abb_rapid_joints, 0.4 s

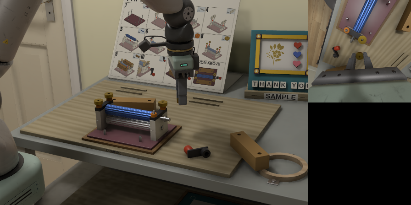R joints 56 27 24 105 -14 51 31, 437 -297 119, 0 0 -100, 83 56 0, 23. Torso joints 470. Camera -659 -831 611, 81 45 -38, 47 -88 -5
MoveAbsJ [56.0,27.2,24.4,105.1,-14.2,50.5,30.8], vmax, fine, tool0;
g_MoveTo 23.1;
Set_torso [469.8];

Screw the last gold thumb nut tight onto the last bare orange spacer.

MoveAbsJ [65.6,25.6,35.6,108.0,-18.5,52.0,-13.4], vmax, fine, tool0;
g_MoveTo 17.1;
